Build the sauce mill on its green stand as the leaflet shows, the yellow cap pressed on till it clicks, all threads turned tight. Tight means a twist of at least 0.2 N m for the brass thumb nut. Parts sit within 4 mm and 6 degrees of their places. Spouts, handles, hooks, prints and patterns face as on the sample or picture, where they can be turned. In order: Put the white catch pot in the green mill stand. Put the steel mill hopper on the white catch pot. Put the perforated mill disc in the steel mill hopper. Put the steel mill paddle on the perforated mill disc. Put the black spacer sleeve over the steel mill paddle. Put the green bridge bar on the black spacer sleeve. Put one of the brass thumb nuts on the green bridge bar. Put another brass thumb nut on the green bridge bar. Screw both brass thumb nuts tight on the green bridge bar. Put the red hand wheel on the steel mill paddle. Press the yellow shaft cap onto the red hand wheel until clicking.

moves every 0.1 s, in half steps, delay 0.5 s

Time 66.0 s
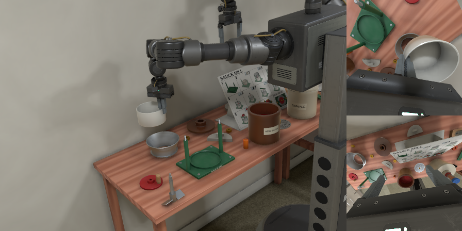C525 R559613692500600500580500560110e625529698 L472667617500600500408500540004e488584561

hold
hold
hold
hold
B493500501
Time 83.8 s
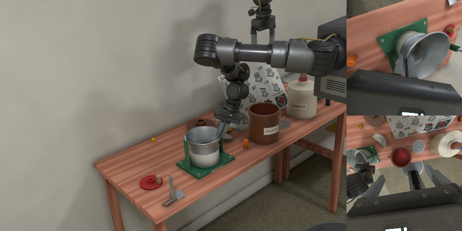C525 R589614647500600500577500563110e655529656 L530694597460591495409460489014e523590573

R524510531500514500460 L515452504
R536516548500522500470 L522430507500500497500
R549520565500530500500 L537422521499502494500
R556522575500534500500 L551426539500504493500
R559524580500536500500 L568450559500506490500e535450557
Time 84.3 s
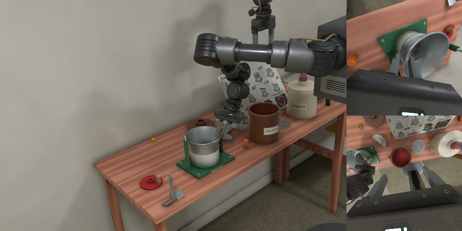C525 R589614648500600500578500562087e655529656 L530693596460591495409460489023e523589573

R560526583500538500500 L582474575500506490500e550458586
R559526580500538500500 L589492581500504490500e564464601
R559528580500538500500 L593498583500504490500e566476595
R559526580500538500500 L591498582500504490500e560494583
R558524579500538500500 L591498579502506491500e557500574
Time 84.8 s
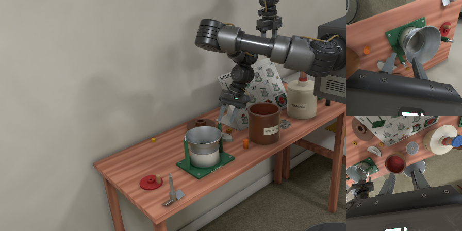C525 R600618662500600500590500543050e662530668 L539676602463593496408463491044e526577575

R558526579500538500500 L591498579503506490500e559500568
R561528579501538498500 L591500579501506488500
R559526580501538498500 L591498582500504490500
R559526580500538500500e554534551 L591500582500504490500
R559526580502538501500e556542552 L591498582502504491500
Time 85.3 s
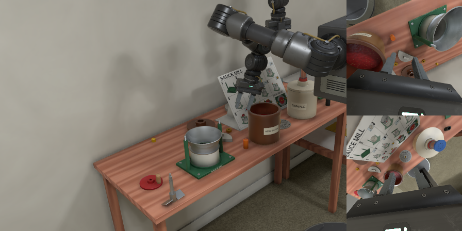C525 R614625681500600500599500514050e675533684 L559674620470595497405470494044e540569598

R558524579500538500500e554548551 L589498581502504491500
R552522570501534498500e547542541 L592498580500506490500
R544520558501528498500 L589502578500506490500
R531514541501520498500 L586518575501506488500
R518508526500512500500 L578542569501506488500
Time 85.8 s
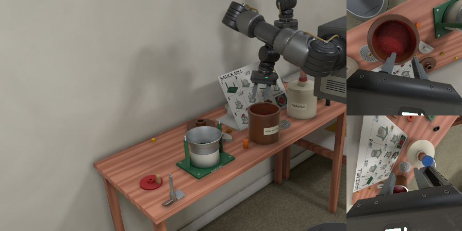C525 R630632703500600499597500477050e689540697 L585674643479598499402479498044e556571615

R506502512502506501500 L560572550501506488500
R502500504 L537598531501506488500
L516614515500504490500e500604513
L504616505502504491500e489618502
L500610497500504493500
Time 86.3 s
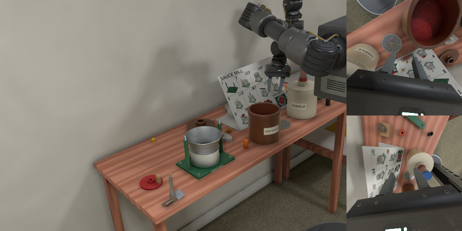C525 R641637719500600500588500453050e699549706 L608676663488599500401488503044e574575627

L498596496502504494500
R501500498 L500568497501502496500
L500544497
L500520500
hold
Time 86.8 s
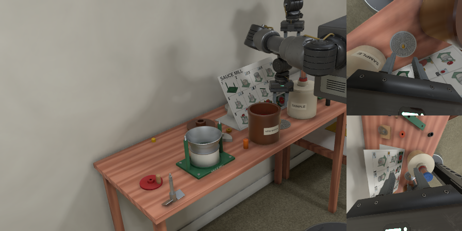C525 R642637720500600500588501452050e701549706 L615701669497600500400497507044e580599632

hold
hold
hold
hold
hold
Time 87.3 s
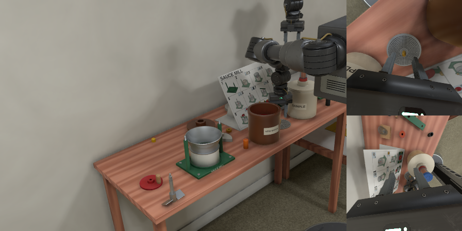C525 R642637719500600500588501452050e701549706 L615715669499600500400499509044e581612631

L500508500501502498500
L501518498e496522495
L501532498e500540493
L500538500e503548490
L500534500e504542491
L500522500e503530492
L500512500
hold
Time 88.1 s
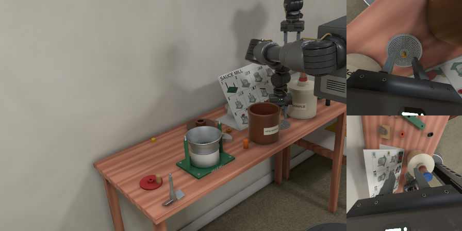C525 R642637719500600500588500452050e701549706 L615717669500600500400500510044e580614631

hold
L501498498500500500460
L500498500500500500460
L500500500500500500462
L500500500
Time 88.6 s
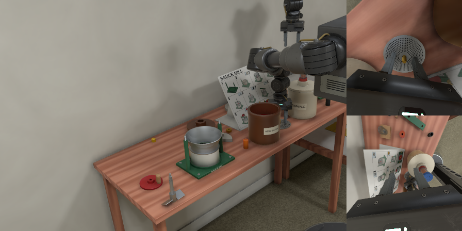C525 R642637719500600500588500452050e701549706 L615723669500600500400500509044e581623629

hold
hold
hold
hold
L500488500
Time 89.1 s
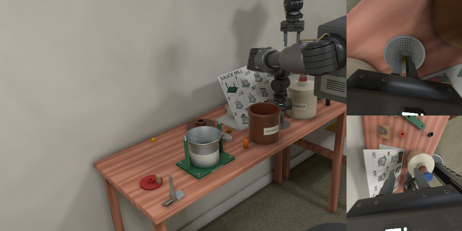C525 R642637719500600500588500452050e701549706 L615723669500600500400500509011e581623629

L500474500500502500500
L500446500
L500422500500504500500
L500400500500504500500
L498388499500504500500e476420502
L500384500498504499500e485402503
L497380498498506499500e487388500
L487386490498506499500e480390490
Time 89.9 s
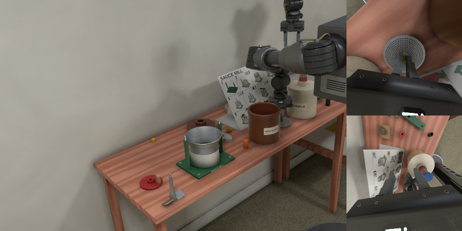C525 R642637720500600500588500452050e701549706 L615718669500600500401500510010e579619629

L471390478500506500500e471392478
L447414460500506500500e446416462
L426440446500506500500e426446449
L410466437498506499500e412470438
L404482432498506499500e414476432
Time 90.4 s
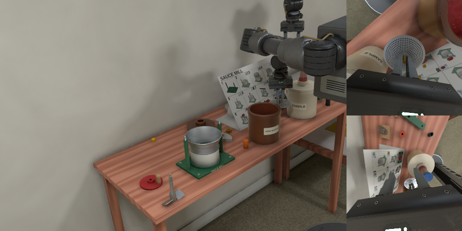C525 R642638719500600500588500452050e701550706 L615691669500600500401500514010e574598630

L402490431498506499500
L405492430499506502500
L405492430499504502500
L403492429500504500500
L402494431500506500500
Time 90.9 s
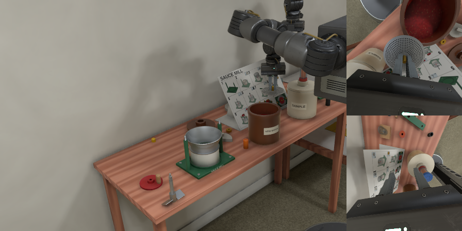C525 R642637719500600500588501452050e701549706 L603672660500600501402500519010e559579619

L402494431500506500500e443492406
L405492430499506502500e450488404
L405490430499504502500e455490400
L406492431498506499500e461496400
L405492433
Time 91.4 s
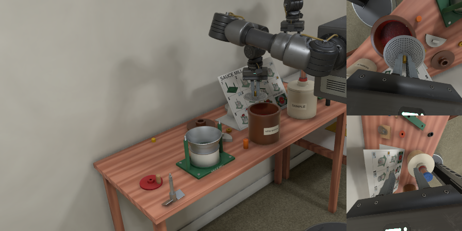C525 R642637720500600500588501452050e701549706 L576669641501600501403500524010e538576599

L404492432500504500500
L405492430500506503500
L405492430499506502500
L405496430499506502500e490504417
L408508433500506500500e494508425
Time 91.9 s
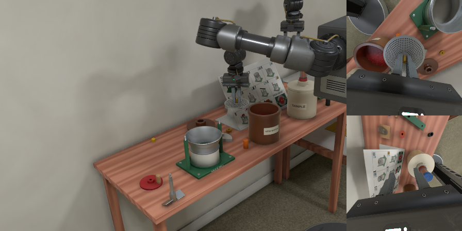C525 R642637719500600500588500452050e701549706 L552667623501600500404501529010e525575573

L414528437500506500500e494518438
L432562451499504502500e492542461
L453590466499504502500
L477606485499504502500
L492602497502504501500
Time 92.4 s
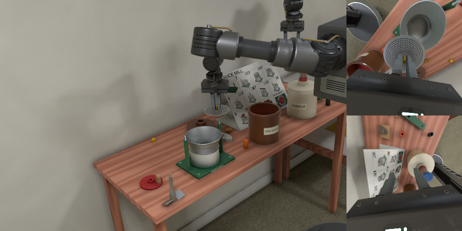C525 R642637719500600500588500452050e701549706 L527666606501600500406501534010e520576549

L503584502
L504560501
L503536500
L502520501
L502508501
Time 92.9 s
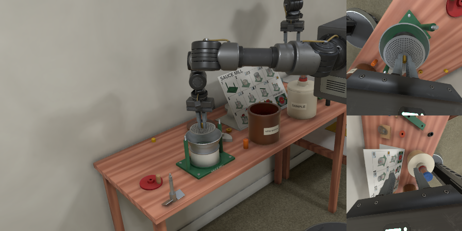C525 R642637719500600500588501452050e701549706 L512682595501600499407501538010e518586541

hold
hold
hold
hold
hold
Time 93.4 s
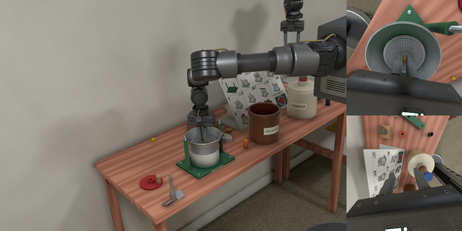C525 R642637719500600500588500452050e701549706 L512697595501600500408500539010e517595543

hold
L502500501
L503502500
L503504500
L503508500
L500510500
L500510500
L501510498
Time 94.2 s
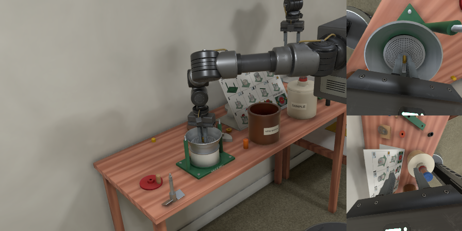C525 R642637719500600500588500452050e701549706 L512697595501600500408500539010e517595543

L501510498
L500510500
L500510500e497516500
L500510500e497518500
L501512498
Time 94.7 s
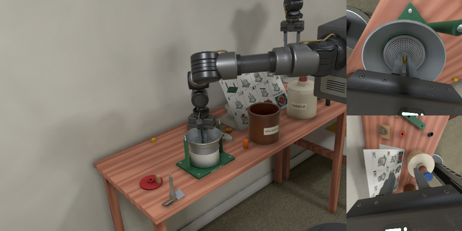C525 R642637719500600500588500452050e701549706 L512700595501600500408500539010e517596544

L500510500
L500510500
L500508500
hold
L500500500500500500500
